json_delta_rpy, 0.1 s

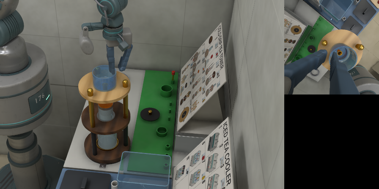R 525 -30 379, 1 -1 -100, -79 -61 0, 15. Base. Camera 1070 -1076 1213, -30 72 -63, 92 40 2

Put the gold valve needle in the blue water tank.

{"arm": {"position": {"x": 2.3, "y": 16.0, "z": 10.1}, "rotation": {"roll": 0.0, "pitch": -0.1, "yaw": 1.8}}}
